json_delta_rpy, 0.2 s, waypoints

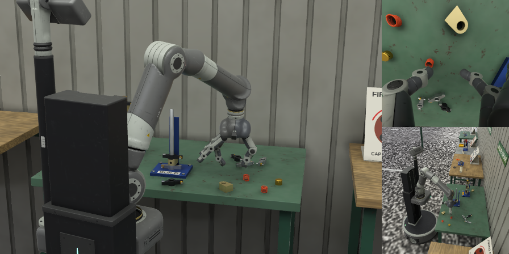R 583 -164 77, 9 3 -100, -26 97 1, 57, tips 0 -38 176, 30 123 158, 0 42 178, -30 124 158. Base. Camera -1255 -839 757, 87 41 -27, 42 -91 1

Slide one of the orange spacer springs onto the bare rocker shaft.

{"arm": {"position": {"x": 16.7, "y": -30.3, "z": -11.1}, "rotation": {"roll": -1.3, "pitch": 4.1, "yaw": -0.5}, "grip": 0.29, "thumb": {"thumb_x": 0.0, "thumb_y": 4.9, "thumb_z": 0.4}, "index": {"index_x": 0.0, "index_y": 1.9, "index_z": -0.7}, "middle": {"middle_x": 0.0, "middle_y": -11.0, "middle_z": 0.0}, "ring": {"ring_x": 0.0, "ring_y": 0.1, "ring_z": -1.0}}}
